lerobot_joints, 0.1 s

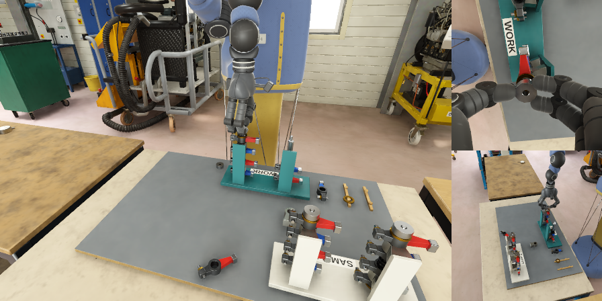R joints 132 25 -141 119 -46 20 -159, 677 -161 207, 0 0 -100, 90 -45 0, 19, tips 0 -25 159, 15 16 160, -15 16 160. Torso joints 690. Base. Camera 1342 -215 525, -86 0 -51, 1 100 -1
{"j1.pos": 132.4, "j2.pos": 24.8, "j3.pos": -141.4, "j4.pos": 118.8, "j5.pos": -46.5, "j6.pos": 19.8, "j7.pos": -159.3, "grip.pos": 13, "thumb_x.pos": 0.0, "thumb_y.pos": -25.4, "thumb_z.pos": 158.6, "index_x.pos": 15.2, "index_y.pos": 15.9, "index_z.pos": 160.2, "middle_x.pos": -15.2, "middle_y.pos": 16.4, "middle_z.pos": 159.9, "t1.pos": 690.0, "forward.pos": 0.0, "left.pos": 0.0, "turn_left.pos": 0.0}

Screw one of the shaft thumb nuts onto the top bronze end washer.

{"j1.pos": 130.8, "j2.pos": 25.9, "j3.pos": -139.6, "j4.pos": 118.6, "j5.pos": -48.4, "j6.pos": 18.9, "j7.pos": -160.4, "grip.pos": 3, "thumb_x.pos": 0.0, "thumb_y.pos": -18.7, "thumb_z.pos": 155.7, "index_x.pos": 15.2, "index_y.pos": 10.1, "index_z.pos": 157.3, "middle_x.pos": -15.2, "middle_y.pos": 11.7, "middle_z.pos": 157.9, "t1.pos": 691.1, "forward.pos": 0.0, "left.pos": 0.0, "turn_left.pos": 0.0}
